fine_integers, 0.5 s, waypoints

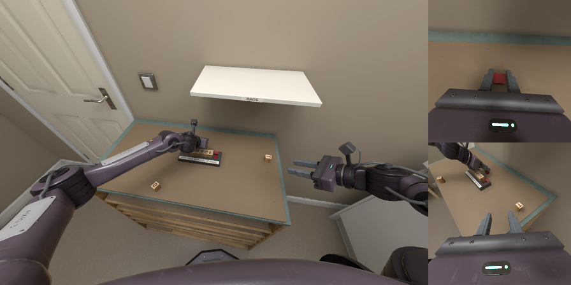R 384 -319 1048, 63 53 -57, 64 -76 0, 36. L 665 11 922, 69 -24 -68, -33 -94 0, 27. Base. Camera 134 -9 1480, 67 -6 -74, -9 -100 0
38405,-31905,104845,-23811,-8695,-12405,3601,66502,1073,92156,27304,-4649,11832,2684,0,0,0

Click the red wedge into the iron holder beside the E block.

38479,-31883,104812,-23706,-8855,-12331,3601,65957,621,97656,26816,-5755,11629,1668,10,1,-2
